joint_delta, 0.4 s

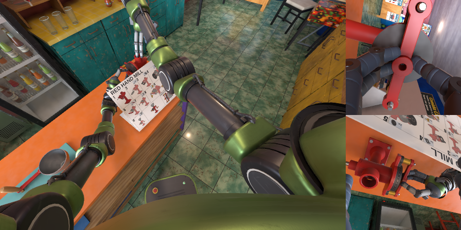R joints -18 72 47 -18 -89 -145, 785 -14 348, -9 8 -99, -93 34 11, 126, tips 0 -75 146, 12 74 147, -12 74 147. L joints 4 35 37 149 -66 52, 818 116 170, 74 -67 -2, 14 12 98, 13, tips 0 16 144, 12 -11 144, -12 -16 145. Torso joints 653. Base. Camera 101 -14 782, 49 -12 -87, -23 -97 0

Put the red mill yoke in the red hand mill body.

L500501499500500500509t500505500i500495501m500496501 B500500500
